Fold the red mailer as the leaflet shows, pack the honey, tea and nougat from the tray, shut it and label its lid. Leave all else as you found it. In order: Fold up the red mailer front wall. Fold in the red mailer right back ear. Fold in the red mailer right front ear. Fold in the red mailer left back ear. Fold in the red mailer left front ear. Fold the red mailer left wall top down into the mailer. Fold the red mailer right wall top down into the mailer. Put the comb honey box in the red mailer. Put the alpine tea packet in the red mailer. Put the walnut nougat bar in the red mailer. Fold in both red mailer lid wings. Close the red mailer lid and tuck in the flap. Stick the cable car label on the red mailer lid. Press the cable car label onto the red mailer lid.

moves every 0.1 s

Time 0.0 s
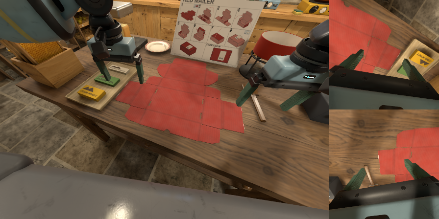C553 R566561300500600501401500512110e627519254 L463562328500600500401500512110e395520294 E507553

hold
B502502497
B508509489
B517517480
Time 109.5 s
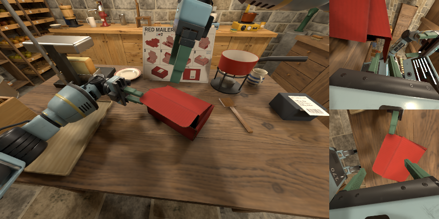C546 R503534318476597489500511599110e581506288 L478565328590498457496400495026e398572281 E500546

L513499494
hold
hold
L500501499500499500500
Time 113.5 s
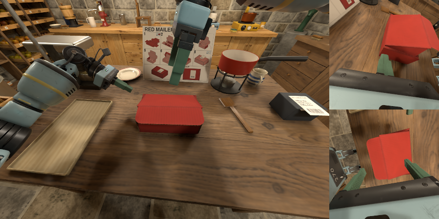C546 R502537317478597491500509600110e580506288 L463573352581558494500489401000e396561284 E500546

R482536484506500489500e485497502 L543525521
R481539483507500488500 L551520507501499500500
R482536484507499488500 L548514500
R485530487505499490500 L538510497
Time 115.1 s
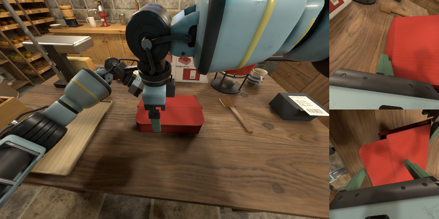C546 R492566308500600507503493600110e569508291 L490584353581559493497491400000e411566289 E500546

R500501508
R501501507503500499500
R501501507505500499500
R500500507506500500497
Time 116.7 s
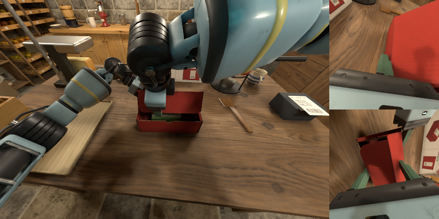C545 R493564320501591542503458591082e569503289 L489583354581559493497492400000e412566290 E500546

R502512507494500500490
R502515506493500500490
R502516504492500500490
R502516502491500500490
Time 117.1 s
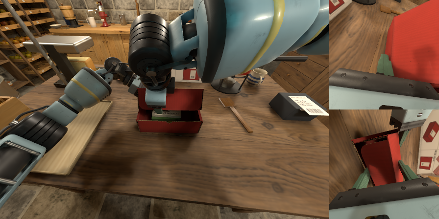C545 R493564323501589545503455589077e569503289 L490583354581559493497492400000e412566290 E500546

R502516500490500500490
R502516499490500500490
R502515498
R501510498493500500500
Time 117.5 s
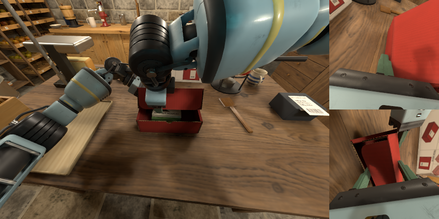C545 R493564323501589546503454589075e569503289 L490583353581559493497492400000e412566290 E500546

R500503499497500500527
R500506502486500500500
R501510508471500501518
R501511509475500501500
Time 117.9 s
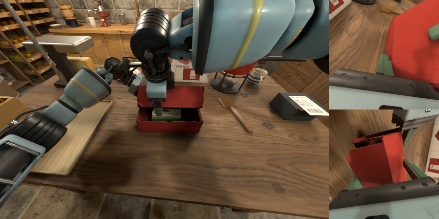C546 R493566325501597525503475597099e568507290 L490583353581559493497491400000e412566289 E500546

R501510508490499501485
R501510505501499500500
R501516501502500499490
R501516503502500500490e500502501
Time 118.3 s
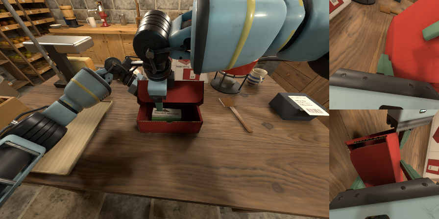C545 R493567329500594533503467594085e568508291 L490583353581559493497491400000e411566290 E500546

R501517502500500500490
R501516499496500500490
R501516495491500500500
R501516493488500500500
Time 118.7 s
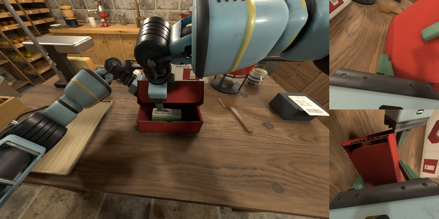C545 R493568330500593537503463593080e568507291 L490583353581559493497491400000e412566290 E500546

R500516492486500500492
R500516490485500500500
R500517487482500500500
R500517485480500500500
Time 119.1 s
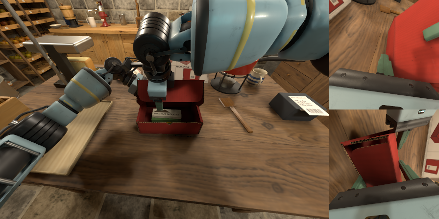C545 R493567329501594533502467594080e568507291 L490583353581559493497491400000e412566290 E500546

R500517486479500501500
R500518486480500501500
hold
hold
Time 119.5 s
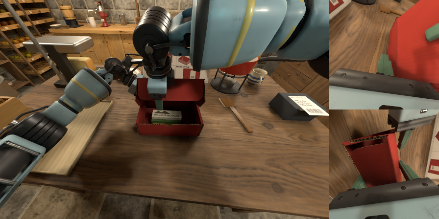C545 R493566328500596527503473596079e567508291 L490583353581559493497491400000e411566290 E500546

R500511495492500500507
R500502498498500500515
R501501497497499500500
R501497496494498500515
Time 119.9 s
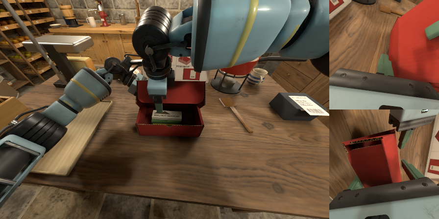C546 R493566327501596527502473596102e568507291 L490583353581559493497491400000e412566289 E500546

R501499492491499500500
R499499489490500501504
R499497487490500501500
R500495487490500500500
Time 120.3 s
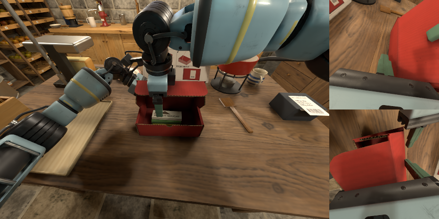C546 R493565322500599513501487599110e568509291 L490583353581559493497491400000e411566289 E500546

R499492488491500500500
R499490489491500500500
R499488490491500500500
R499487492491500500500
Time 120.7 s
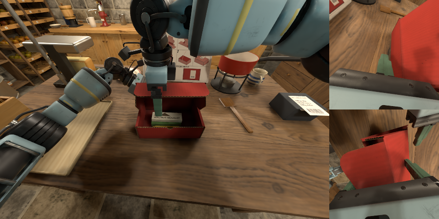C546 R493560317500600500501500600110e567509291 L490583353581559493497491400000e411566289 E500546

R500481493492500500500
R500473494492500500500e494491496
R500469496493500500500e492488495
R499472499494500500500
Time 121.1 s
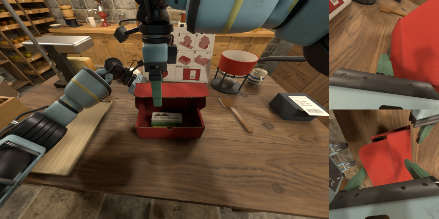C546 R493549315500599488501512599110e564506290 L490584353581559493497491400000e411566289 E500546

R500483501496500500500
R500495501
R500500500
hold
R500500500 L499500499
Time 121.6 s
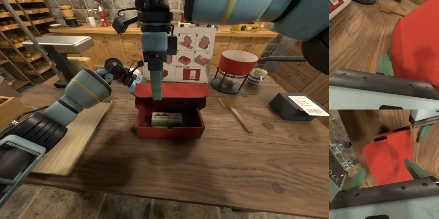C546 R493546315500599486501514599110e562505290 L490584353581559493497491400000e412566289 E500546

R501497502498499501500 L497500494500499500500
R502495505496498501500 L494501488500498500500
R501500510495499500500 L492501485500497500500
R500507513494499499500 L492501486
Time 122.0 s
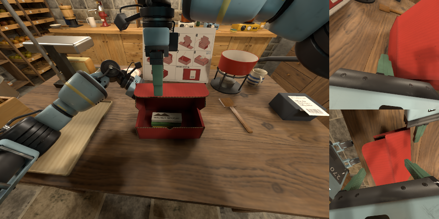C546 R493545317500598482499518598110e560507290 L488584349581559494499491400000e405569286 E500546

R500515509494500500500 L495501492
R500520500496500500494
R501521491
R501521486502500500481
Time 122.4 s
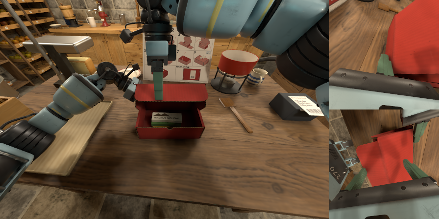C546 R493553318500597475499525597104e559512293 L486584346581559495501491400000e403569285 E500546

R501519485507500500500
R501518486512500500490 L500500500500499500500
R501517490517500500500
R501515495521500500488e515486493
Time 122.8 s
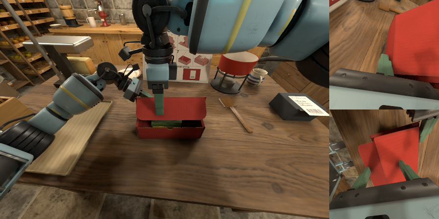C546 R494561312500600492499508600081e567511292 L486584346581559496501491400000e403570285 E500546

R501513500522500500500e511484492
R501512503521500500491
R501510506519500500500
R501508506515500499490
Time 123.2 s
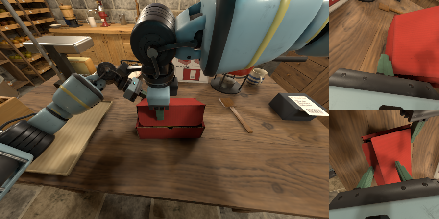C546 R494566313499597523499477597061e571505289 L486584347581559496501491400000e403570285 E500546

R500505507512500499491
R500505507508500500497
R500504506505500500500
R501504505503500500500
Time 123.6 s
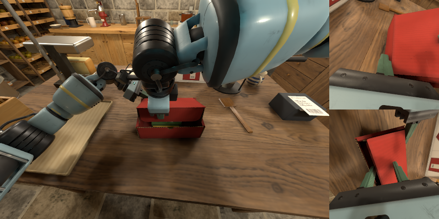C546 R494567315499593536499464593049e571504289 L486584347581559496501491400000e403569285 E500546

R501503504
hold
hold
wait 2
R501507499499500499500
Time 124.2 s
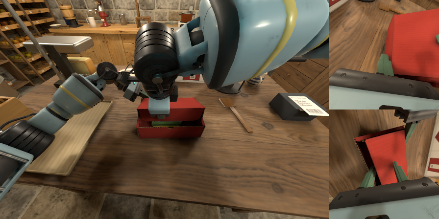C546 R494568315499593537499463593049e571504289 L486584347581559496501491400000e403569285 E500546

R501512496496499499504
R501513495493499500500
R501512494490499500515
R501511492483500500500
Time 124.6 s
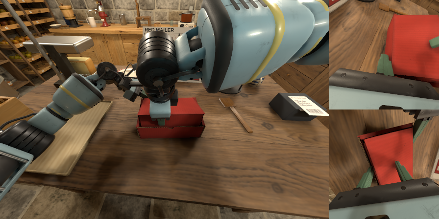C546 R494573313499596528497472596067e572507290 L486584347581559496501491400000e403569285 E500546

R500508490476501500516
R500507489475500499500
R499507490479500499508
R499508491484500500500
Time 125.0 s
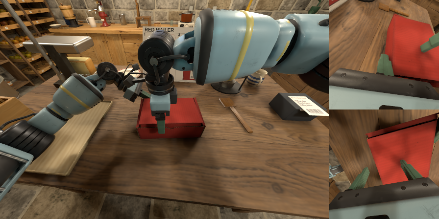C546 R494575309500600496497504600089e570515294 L486584346581559496501491400000e403570285 E500546

R499507494489500500500
R500506496493500500500
R500505498
R500505498497499499500
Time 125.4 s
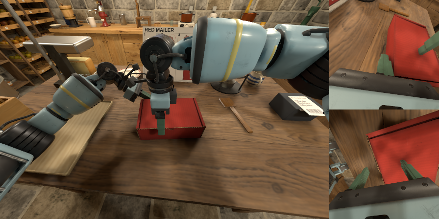C546 R494577308500599487498513599089e570518295 L486584346581559496501491400000e403570285 E500546

hold
R500505498497500500500
hold
R500503497 L499498501
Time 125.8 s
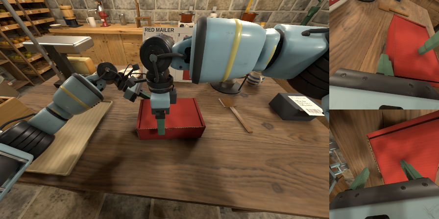C546 R494577308500599486497513599089e569518295 L486584346581559496501491400000e403570285 E500546

R502489497e499493498 L491487505500499500500
R508475498499499500495e506484494 L481475508500497500512
R527474500503496502500 L472467504500497500500
R548484500507493504491 L467465496500499501515
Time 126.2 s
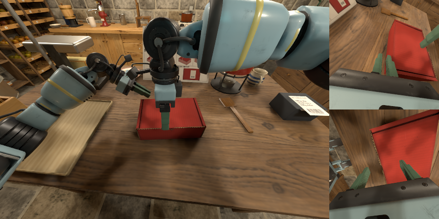C546 R500569308500599488494512599085e575513292 L479575348581558498504491400012e399565284 E500546

R560492500509493505500 L469470489501500508500
R562495500510492505494 L474476483501500515504e480471495
R562497500511492505500 L483485479502501521500
R562498500511492505495e564511462 L490493478503501525504
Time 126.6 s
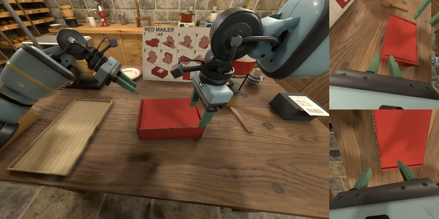C546 R527566309492600504483495598073e605515282 L468564341568573500506494400026e391554282 E500546

R563498501510492504500e560513456 L495496478503501526500
R562497501510492504495 L495496478502501526503
R561496501510492505500 L495496479502502525500
R561496501510492505495 L496495482502502521500
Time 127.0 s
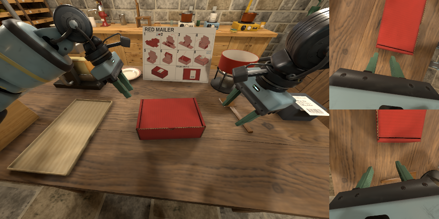C546 R551565309485597517473480594063e630523261 L466563332539592501506499400033e393543285 E500546

R561497501511492505500 L498497489501501513500
R561497501511492505495
R561496501511492505500
R561496502511492505495 L500501500500500500500
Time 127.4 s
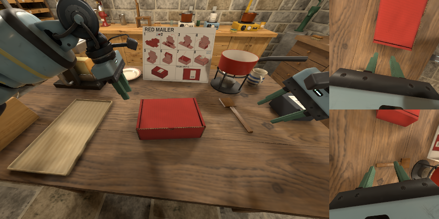C546 R578563310474592530465462586053e643535235 L465562329524597502505501400033e395539286 E500546

R562496501511492505500
R562496501511492504494 L500500500
R561496501512492504500
R561496501512492505495e500512475 Le501500500
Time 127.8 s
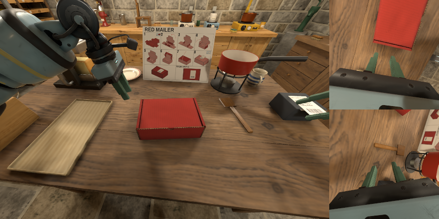C546 R609561311462582542458444571042e646541216 L465562329524597503505502400033e395539286 E500546

R562496501511492505500
R563495501511492504495
R562496501511493504500
R561497501511493504496
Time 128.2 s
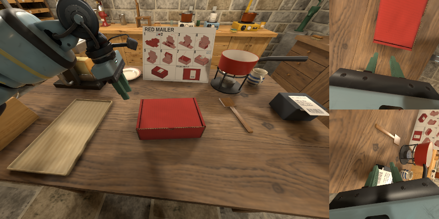C546 R636559312450571550455430556032e646543212 L465561329524597503505502400033e395539286 E500546

R557505500510493504500
R550514500509494503500
R530525500506496501500
R510530500
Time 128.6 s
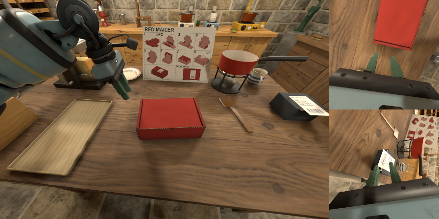C546 R657564312442562553455421542028e646542218 L465561329524597503505502400033e395539286 E500546

R500521501
hold
R500501500
hold
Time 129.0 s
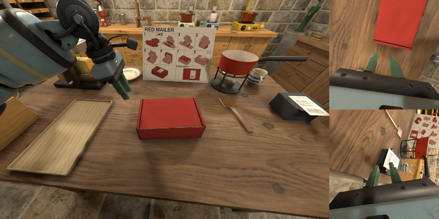C546 R657570312442562553454421542028e646542218 L465561329524597503505501400033e395539286 E500546

R499501502
R496509511
R492517521500499500500
R488519522
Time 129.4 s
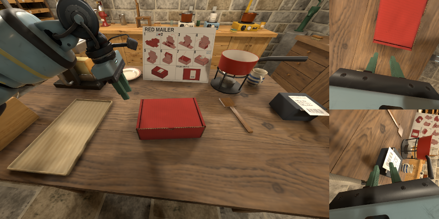C546 R654574318442562553454421541028e646542221 L465561329524597503505501400033e395539286 E500546

R487517517500500500486
R491508508
R497499502500500500480
R499495501
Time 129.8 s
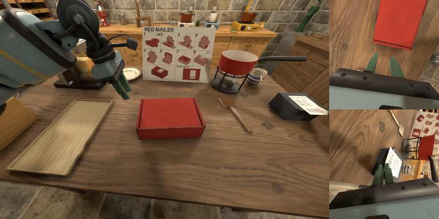C546 R652577321442561553454421541006e646542224 L465561329524597503505502400033e395539286 E500546

R498497502
R499503501
hold
hold
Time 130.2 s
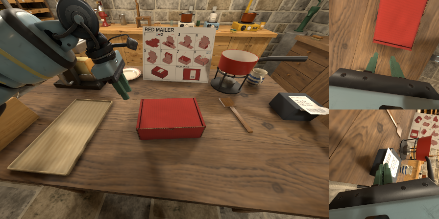C545 R651575321441560554455420540002e646542224 L465561329524597503505502400033e395539286 E500546

hold
R499494503
R500482504
R499468504
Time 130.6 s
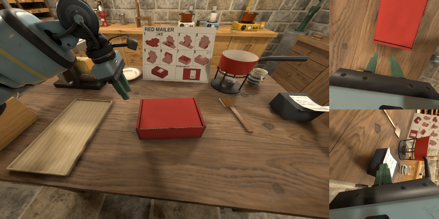C546 R651571322441561553454421540000e646541225 L465562329524597502505501400033e395539286 E500546

R500456505
R499450504
R495451504
R475463502
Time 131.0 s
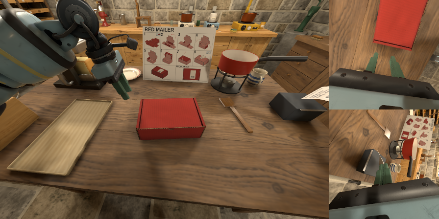C546 R650551324441562553454421541000e645538229 L465561329524597503505501400033e395539286 E500546

R455477500500499500500
R442489497500498500500
R436497496
R435501495500499501500
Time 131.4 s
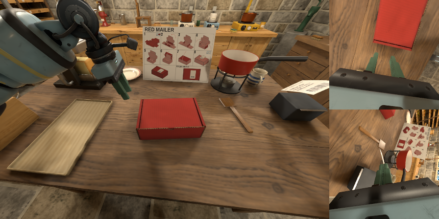C546 R624545322441562552453422541000e646539223 L465561329524597503505501400033e395539286 E500546

R434501495500498501500
R434500495
R434500496
R434501496500498501500
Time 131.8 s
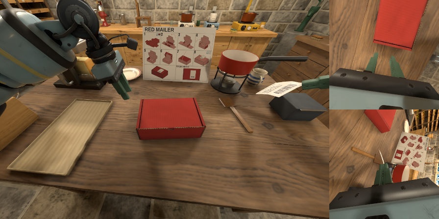C546 R595545320440562551453421540000e646539221 L465561329524597503505501400033e395539286 E500546

R435501496
R435500496
R435500495500499500500e496488525 Le500500501
R435500495500498500500e493485530
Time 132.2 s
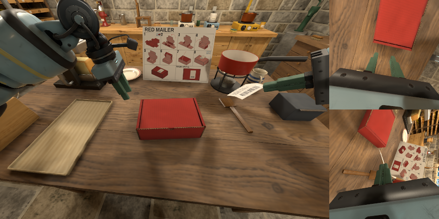C546 R566545318439562550452421539000e645537230 L465562329524597503505501400033e395540286 E500546

R436499496e490482535
R436501496499499500500e487482540
R436500496500499500500e481478544
R435500496500499500500e476477547
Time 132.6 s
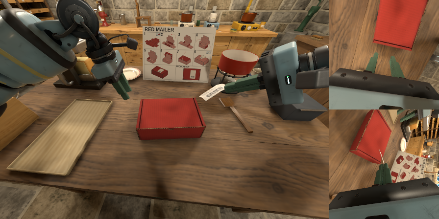C546 R538545316438562549451421538000e638528247 L465561329524597503505501400033e395540286 E500546

R436500496500499500500e470477548
R438504496500499500500e465479547
R443510496500499500500e465483542
R463526496e475499530
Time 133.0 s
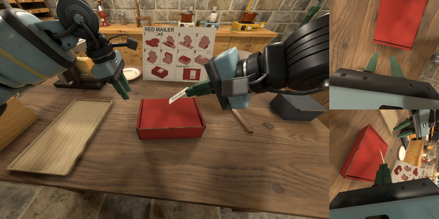C546 R512548313438562548451421537000e624519267 L465561329524597503505501400033e395540286 E500546

R486542496e491517516 L503501500
R501545496e504523505 L517504500
R506541495e508523500 L530507500
R508535494e507522498 L534508500
